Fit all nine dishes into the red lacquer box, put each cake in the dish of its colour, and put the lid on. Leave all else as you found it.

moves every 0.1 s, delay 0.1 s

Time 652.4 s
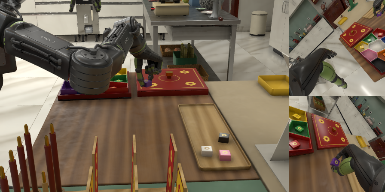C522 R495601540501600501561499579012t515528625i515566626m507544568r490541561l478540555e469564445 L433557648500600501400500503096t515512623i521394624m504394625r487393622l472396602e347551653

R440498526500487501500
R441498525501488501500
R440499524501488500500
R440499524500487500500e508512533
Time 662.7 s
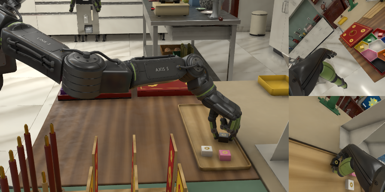C522 R556619472499600500597501476013t515527624i515566626m507543569r491541561l479540555e466563439 L433557648500600501400500503096t515512623i521394624m504394625r487393622l472396602e347551653

R493463507500499499500
R485460516500497500500
R474467530500494500500
R464480541500492500500
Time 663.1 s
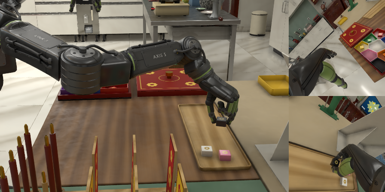C522 R551604477500600500598500479013t515527624i515566626m507543569r491541561l479540555e465559436 L433557648500600501400500503096t515512623i521394624m504394625r487393622l472396602e347551653

R459491547500491500500
R458497547500491500500
R458499548500491501500e504502506
R457499548501490501500
